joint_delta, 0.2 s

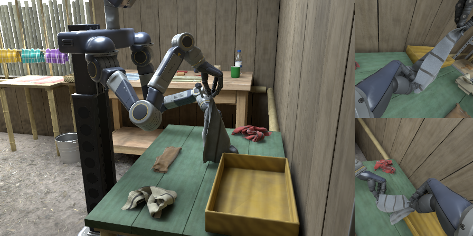R joints 30 65 -40 104 54 -104 18, 499 -120 302, 0 6 -100, 89 46 3, 0, tips 13 38 125, 18 52 126, 4 51 125, -13 46 122, -28 49 109. L joints 9 12 -18 98 51 -66 16, 472 -25 122, -16 -80 -57, -98 20 0, 0, tips 15 -40 125, 21 -51 126, 3 -47 126, -12 -47 121, -28 -49 110. Torso joints 570. Base. Camera 684 -1299 580, -26 92 -30, 96 26 -2

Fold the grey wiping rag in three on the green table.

R500498499503497499505500t504528488i501483494m501493496l500500500 L522516516512516455497501t503472487i498518492m502508496r500500500l500499500 B500500500
